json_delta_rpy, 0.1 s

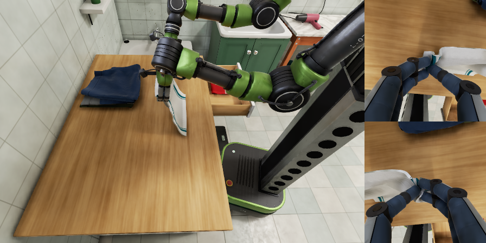R 646 21 1055, 20 7 -98, 27 -96 -1, 0, tips 0 -16 144, 12 -2 145, -12 -1 144. L 582 221 1055, 10 3 -99, 34 -94 0, 0, tips 0 13 144, 12 0 145, -12 -1 146. Base. Camera 380 705 1564, 15 -60 -78, -96 -28 3

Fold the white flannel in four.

{"right": {"position": {"x": 0.0, "y": 0.1, "z": 9.9}, "rotation": {"roll": 0.1, "pitch": -0.2, "yaw": 0.0}}, "left": {"position": {"x": -0.2, "y": 0.0, "z": 9.7}}}
